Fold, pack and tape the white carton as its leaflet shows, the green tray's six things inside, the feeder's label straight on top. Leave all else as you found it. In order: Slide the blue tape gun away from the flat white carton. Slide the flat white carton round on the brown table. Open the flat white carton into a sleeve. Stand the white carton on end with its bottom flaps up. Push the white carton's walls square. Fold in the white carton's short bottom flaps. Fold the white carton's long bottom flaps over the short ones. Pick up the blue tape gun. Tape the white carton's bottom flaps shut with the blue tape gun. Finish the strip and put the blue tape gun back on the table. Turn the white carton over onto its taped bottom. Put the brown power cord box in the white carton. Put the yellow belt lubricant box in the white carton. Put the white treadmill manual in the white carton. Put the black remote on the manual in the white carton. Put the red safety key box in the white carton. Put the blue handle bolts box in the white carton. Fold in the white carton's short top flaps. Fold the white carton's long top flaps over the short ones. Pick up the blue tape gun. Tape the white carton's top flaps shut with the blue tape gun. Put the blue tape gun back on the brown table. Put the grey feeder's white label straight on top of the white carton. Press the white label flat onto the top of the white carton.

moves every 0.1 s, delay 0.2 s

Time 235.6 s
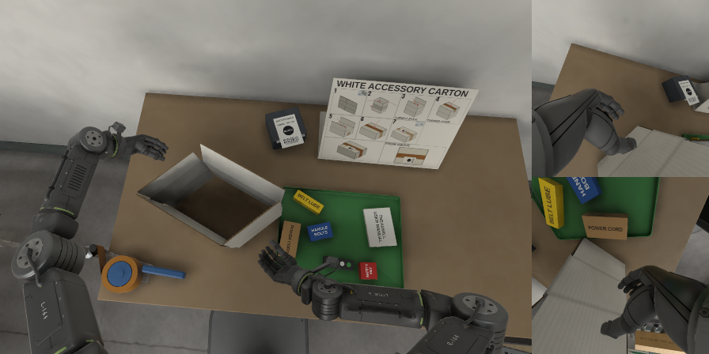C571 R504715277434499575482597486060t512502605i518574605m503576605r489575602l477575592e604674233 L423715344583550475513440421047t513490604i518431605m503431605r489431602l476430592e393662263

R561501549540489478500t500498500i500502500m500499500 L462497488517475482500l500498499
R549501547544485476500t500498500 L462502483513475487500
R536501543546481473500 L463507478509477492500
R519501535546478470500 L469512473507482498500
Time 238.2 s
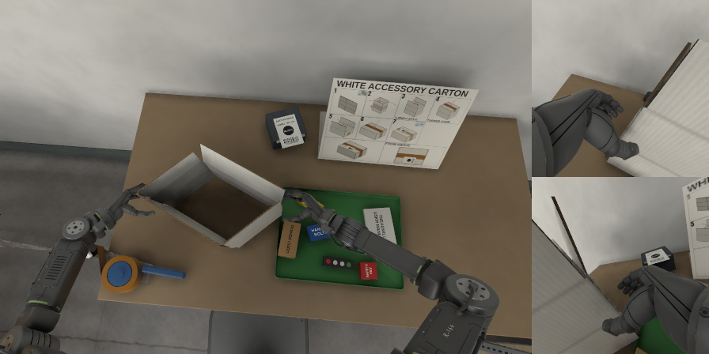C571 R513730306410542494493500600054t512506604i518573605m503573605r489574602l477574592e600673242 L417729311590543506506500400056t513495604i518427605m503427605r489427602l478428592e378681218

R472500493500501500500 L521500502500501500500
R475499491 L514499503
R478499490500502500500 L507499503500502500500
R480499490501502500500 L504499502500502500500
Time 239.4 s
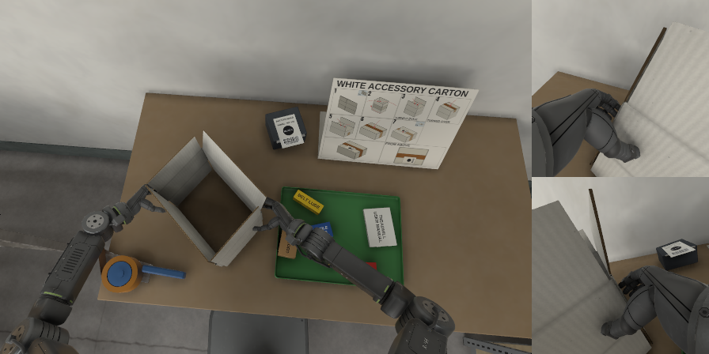C571 R492730300409542497497500600060t512502604i517577605m503573605r489574602l477574592e587693231 L428729314590543503503500400062t512499604i517423605m503426605r489427602l478428592e381684221

Ri500495500m500497500r500497500l500499499 L502500500t501494500i500506500l499499499
Rt501506500i500495500m500496500r500496500l500498498 Lt500496500i500507500r500502500l499499498
Ri500495500 Lt500496500i500506500m500502500r500503500l499500498
Rt500506500i500495500m500497500r500497500l500498500 Lm500503500r500503500
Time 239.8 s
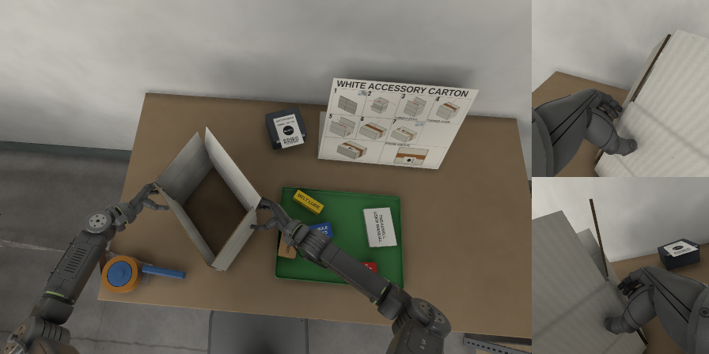C571 R490730300409542497497500600050t512509604i517573606m503570605r489568602l477569592e585694230 L430729314590543503503500400050t513490605i517426606m503429605r489431602l478432594e382684222

Ri501495500m500498500r500497500l500498500 Lt500495499i500505500r500503500l500501499
Rt500503500i501496500 Lm500502500l500501500
Rm500499500r500497500l500498500 Lt500497500m500502500r500502500l500502500
Rm500498500l500498500 Lr500503500l500503500
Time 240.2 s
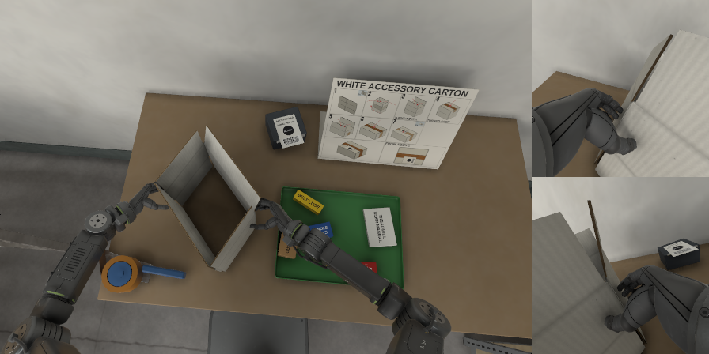C571 R490730300409542497497500600043t512512604i518569606m503567605r489564602l477566592e585694230 L430729315590543503503500400045t512488605i517429606m503432605r489434602l477433592e382684222

Rt500501500m500499500r500498500 L500499499t500499500
R503499498500501500500 L498499499500502500500t501500500
R507500497500503500500e498507486 L494499501500503500500i501502500
R512500496500505500500r500499500l500499500e498509477 L489499502500505500500t500499500m500501500r500501500l500501500
R517500494500506500500t501495500i500505500m500507500r500512500l500508501e499509473 L484498504500506500500t500506500i500496500m500495500r500495500l500498501
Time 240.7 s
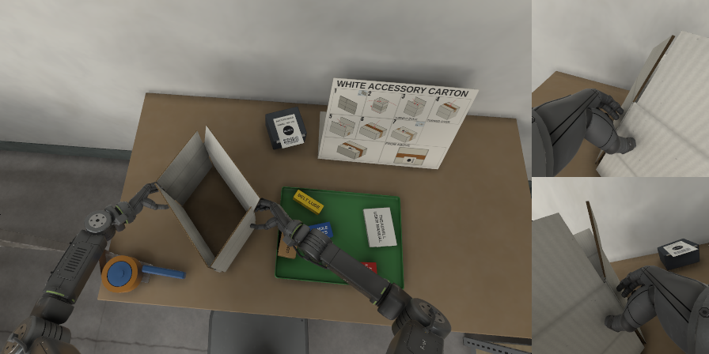C571 R491730300409542498497500600042t512512604i518568606m503565605r489562602l477564592e585694230 L429729315590543502502500400042t513487605i517431606m503433605r489437602l477436592e382684222

R523500494501506500500l500512500 L478498504500506500500m500494500r500489500l500489500
R528499494501505500500t501497500i500502500m500504500r500508500l500507499 L474499504500505500500t500504500i500499500m500497500r500492500l500493500
R532499496500504500500t500496500i500503500m500503500r500504500l500504499 L470499503t500504500i500498500m500497500r500493500l501495500e500495513
R526499497 L475499502l500498500e499495510
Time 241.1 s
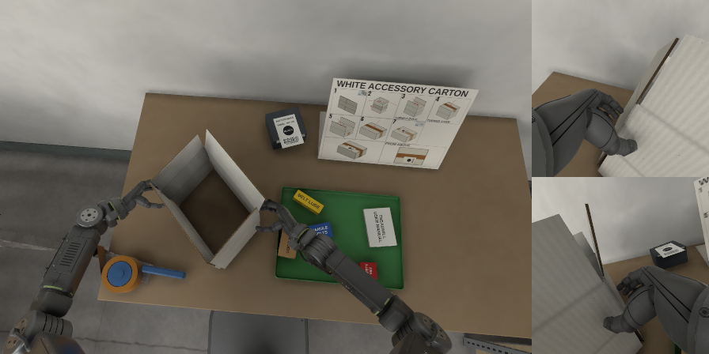C571 R496730299409542503503500600050t513509604i518571606m503571605r489571602l477573592e585697222 L424729316590543496496500400050t513491605i517428606m503429605r489431602l477429592e382684225

Rl500501500 Lr500498500l500497499
Rl500501500
hold
Rl500501500
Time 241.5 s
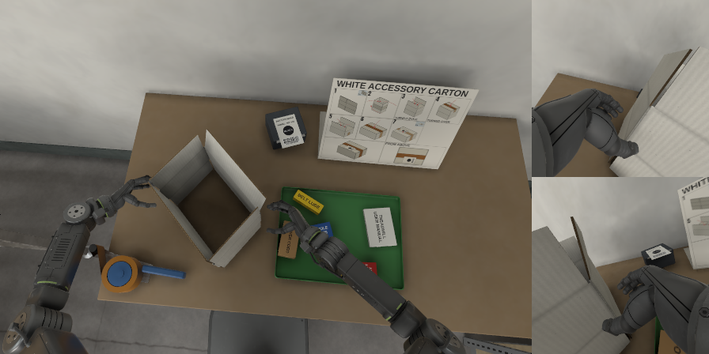C571 R503730298410542506506500600055t513506604i518573606m503573605r489573603l477574592e590694219 L417729317590543495494500400054t513494605i518427606m503427605r489426602l477426592e382683228

hold
R499499499 L502499499
R497499500 L504499499
R493499500500499500500 L509499498500499500500
R488499501 L514499497
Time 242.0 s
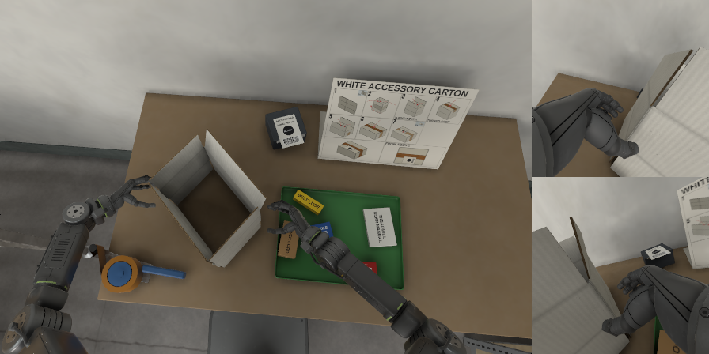C571 R503730298410542505506500600055t512506604i518573606m503573605r489573602l477575592e591694219 L417729317590543495494500400054t513494605i518427606m503427605r489426602l478428592e382682228

R484499501500498500500 L518499497500498500500
R481499501500498500500 L520499497
R483499501 L518499498
R488499500 L514500498
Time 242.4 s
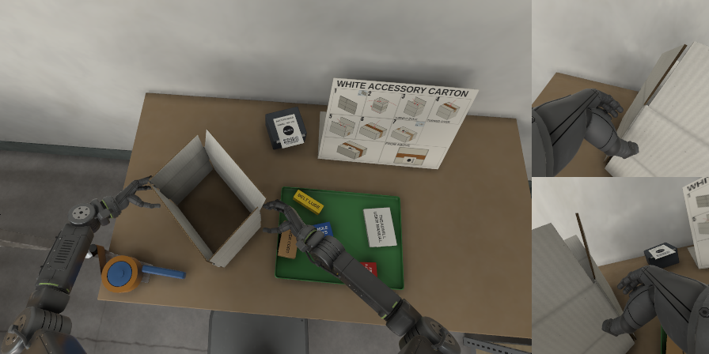C571 R500729299409542504505500600055t513506604i518573606m503573605r489573602l477575592e589695220 L421729316590543496495499400054t513494605i518427606m503427605r489426602l478428592e382683227

R497499499500501500500 L504500499
R509499497500502500500 L493500501501502499500
R520499496 L482499502
R528500496500502500500 L473499502
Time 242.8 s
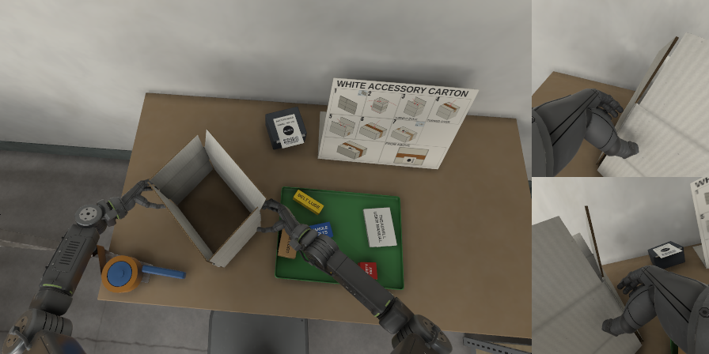C571 R496729299410542504504500600055t513506604i518573606m503573605r489573602l477575592e585697221 L424729316590543496496499400054t513494605i518427606m503427605r489426602l478428592e382684226

R529499497 L472499501500501500500
R526500498 L476498501
R518499498 L483499500
hold
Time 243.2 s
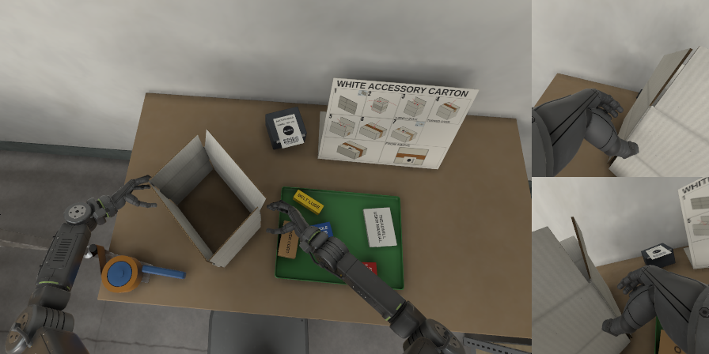C571 R504729298410543505506500600055t513506604i518573606m503573605r489573602l477575592e590694219 L416729317591542495494500400054t513494605i518427606m503427605r489426602l478428592e383683228

R505499499
hold
hold
R501500499
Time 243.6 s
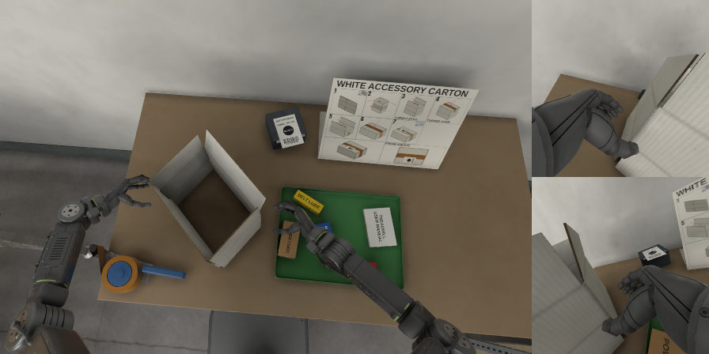C571 R507729298410542506506500600055t513506604i518573606m503573605r489573602l477575592e594691219 L413729317591542494494500400054t513494605i518427606m503427605r489426602l478428592e383683230

hold
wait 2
R500487499t500498500i499502500m500502500r500502500l500502499e497505491 L500495499t500499500m500502500r500501500l499498499
R500473499t500492500i499507500m500508500r500508500l500506498e497505487 L501492499t500495500i500504500m500505500r500505500l499502499
R500449498t500487500i500509500m500513500r500513500l500507497 L501489499500500501500
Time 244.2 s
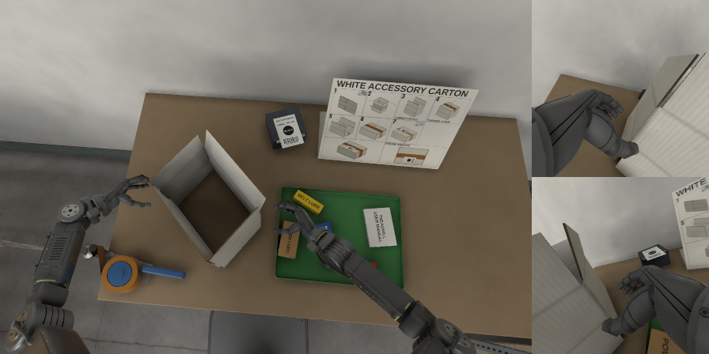C571 R508729298410543506506501600055t513506604i518573606m503573605r489573602l477575592e594691219 L413729317591542494494500400054t513494605i518427606m503427605r489426602l478428592e383683230

R500430498t500486499i500511499m500514500l499511495 L501487499501501501500m500505500r500505500l500501499
R500416498i500509499m500510500r500508499 L501482500t500496500i500504500m500505500r500505500l500503499
R501409499i500507499r500505499 L501477500501501502500t500496500i500504500m500505500r500505500l500505500e488487496
R501406499l500504498 L501473500t500496500i500505500m500505500r500505500l500505500e486484495
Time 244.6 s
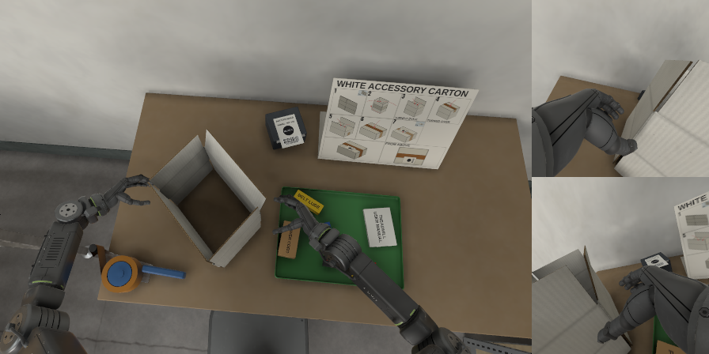C571 R507713298410543505506501600081t512492604i518584605m503587605r489586603l477582589e594692215 L413726317590543494493500400045t513490605i518431606m503433605r489432602l477430592e382682229

R499407499501500502500r500502500 L501471500501500502500t500496500i500505500m500505500r500505500l500506500e485482494
R492418501499501509500 L502467500501500502500t500496500i500506500m500505500r500506500l500505500
R484434503497502519500 L502464500501500502500t500496500i500506500m500505500r500506500l500505500
R474459508493504533500 L502460500501501502500t500495500i500506500m500505500r500506500l500505500
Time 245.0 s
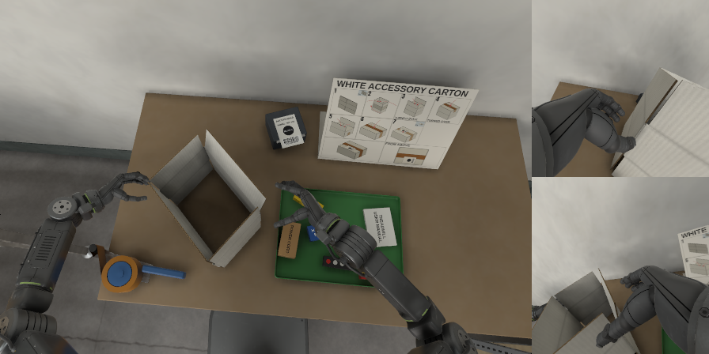C571 R507685298409542506507501600081t512490603i518588605m503590605r489590602l477587586e595690219 L413718317589545494493501400035t513485605i517436606m503439605r489438602l477437592e378677227

R467480511490505545500 L502459500502501502500t500495500i500506500m500505500r500506500l500505500
R468495513485505554500 L502458500502501502500t500495500i500506500m500506500r500506500l500505500
R474503514482505559500 L501458499502501502500t500495500i500506500m500506500r500506500l500505500
R484505514480504560500 L502457499501501502500t500495500i500506500m500506500r500506500l500505500
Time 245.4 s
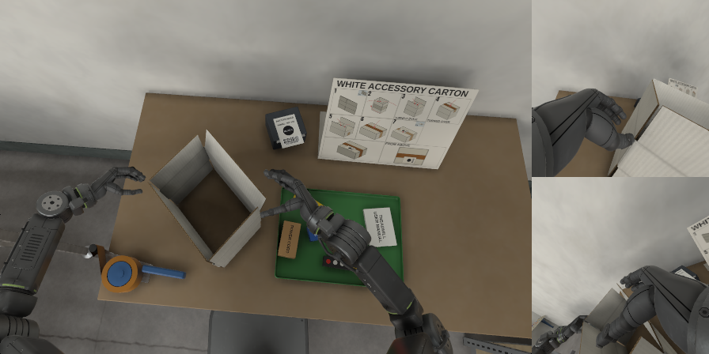C571 R499671301401509507508511599081t512490603i518588605m503590605r489590602l477588586e586696223 L414706318588547494492502400023t513480605i517444606m503445605r489445602l477443592e373671225

R494505514478503560500 L502458499501501503500t500495500i500507500m500506500r500506500l500505500
R504500515476501560500 L503459500502501504500t500494500i500507500m500506500r500506500l500505500
R512493516474500559500 L504461501502501505500t500494500i500507500m500506500r500506500l500505500
R519484517473498558500 L505463502503502506500t500494499i500506499m500505499l500505500
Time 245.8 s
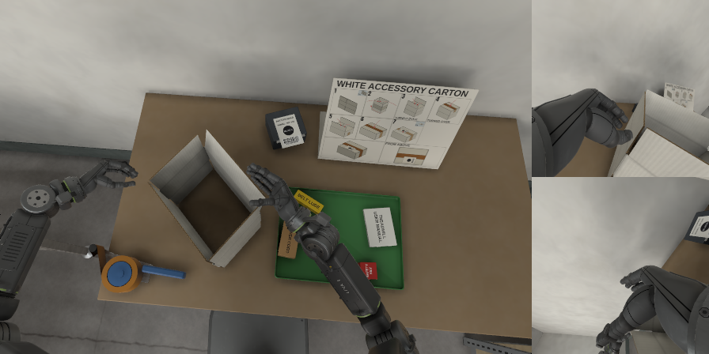C571 R493669306415449514495534594081t512490603i518588605m503590605r489590602l477588586e572705218 L414693318586550494492503400010t513474605i517451606m503452606r489452603l477449592e369664224

R522477517473497558500 L505465502503502507500t500494499l500505500e495482504
R522474517473495558500e467514497 L505469502505502508500t500495500m500502500e496483505
R522475516473494558500e459516493 L506472503505503510500
R521481516472493557500 L507476504507503513500t500496500i500501500
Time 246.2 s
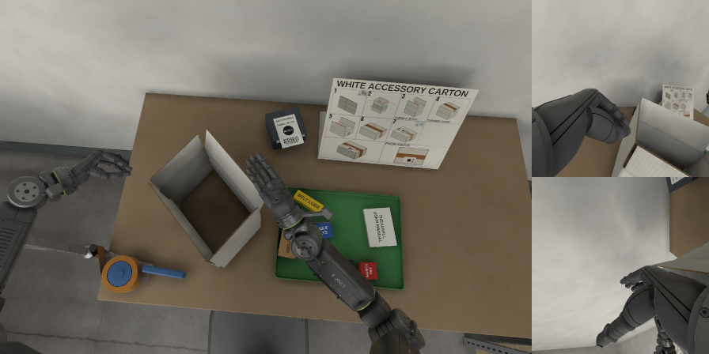C571 R500662312460415533466548581081t512490603i518588605m503590605r489590602l477588586e574703224 L415682319583556494489505401000t513468604i518458605m503458605r489457603l476455592e367657224

R520487516472492557500 L509480505507504515500t501489496i499507498m500503499
R518495515471492556500 L511484506508504518500t503476488i499515494m501506496
R514502514470492556500 L512487507509505519500t503476488m501506496
R508508511469491556500e481502508 L513490507510505521500t502484493i500511496m500504498
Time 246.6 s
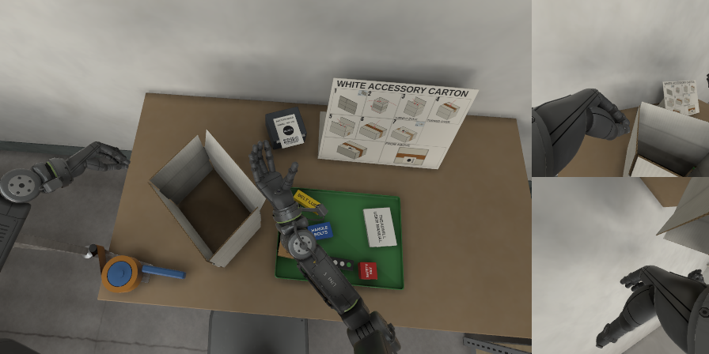C571 R508657318510419558432537563081t512490603i518588605m503590605r489590602l477588586e562707222 L416676321574567496485510402000t513464604i517457606m503459605r489457603l476456592e366653226

R503514509469491555500e489499513 L513494507511506522500t502490496i502508497m500502499
R497516505468491554500e495497518 L514497508511506523500t501500499i503503499m499499500
R491518502467491554500e497495521 L514500508511506523500t501501499i501501499m500499500
R485517497465491553500e501492526 L513503508511505522500
